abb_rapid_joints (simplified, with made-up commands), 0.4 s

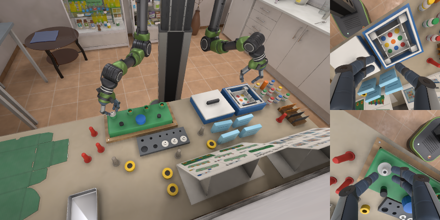R joints 24 4 100 -14 -66 -159, 506 -432 116, 0 0 -100, -73 69 0, 28, tips 0 -23 145, 12 22 147, -12 22 147. L joints 20 -6 129 -29 -93 -141, 397 389 218, 0 0 -100, 37 93 0, 44, tips 0 31 145, 12 -30 147, -12 -30 147. Torso joints 773. Base. Camera 1077 -209 814, -62 9 -78, 9 99 4
T_ROB_R: MoveAbsJ [23.5,4.1,100.0,-13.7,-66.2,-158.9], v10, fine, tool0;
T_ROB_R: g_MoveTo 27.9;
T_ROB_R: Set_thumb [0.0,-23.2,145.3];
T_ROB_R: Set_index [11.5,21.7,146.8];
T_ROB_R: Set_middle [-11.5,21.8,146.7];
T_ROB_L: MoveAbsJ [19.7,-6.0,128.8,-28.8,-93.2,-141.0], v10, fine, tool0;
T_ROB_L: g_MoveTo 44.3;
T_ROB_L: Set_thumb [0.0,31.2,145.1];
T_ROB_L: Set_index [11.5,-30.2,146.6];
T_ROB_L: Set_middle [-11.5,-30.2,146.6];
Set_torso [772.6];
Set_base [0.0,0.0,0.0];

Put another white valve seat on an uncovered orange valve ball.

T_ROB_R: MoveAbsJ [12.1,5.2,102.1,-16.1,-70.4,-155.7], v200, fine, tool0;
T_ROB_R: g_MoveTo 28.2;
T_ROB_R: Set_thumb [0.0,-23.4,145.3];
T_ROB_R: Set_index [11.5,22.5,146.7];
T_ROB_R: Set_middle [-11.5,22.4,146.6];
T_ROB_L: g_MoveTo 44.5;
T_ROB_L: Set_thumb [0.0,31.5,145.2];
T_ROB_L: Set_index [11.5,-30.5,146.6];
T_ROB_L: Set_middle [-11.5,-30.5,146.6];
Set_base [-0.1,0.1,0.0];
